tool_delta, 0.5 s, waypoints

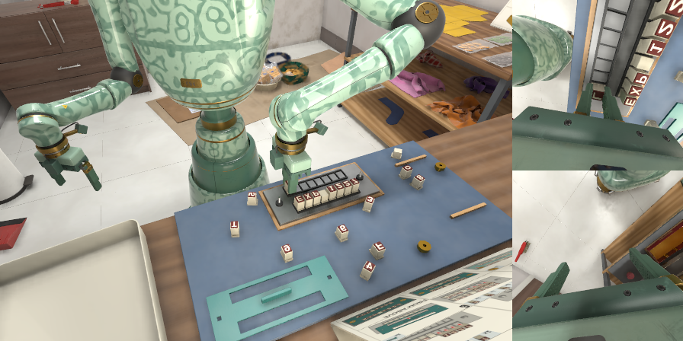R -535 583 594, 0 100 0, 98 0 -22, 110. L 55 536 514, 0 100 0, 34 0 -94, 19. Base. Camera 585, -4 69 73, 100 5 0

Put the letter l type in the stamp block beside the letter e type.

R500500500 L500500501500500499515 B500500500
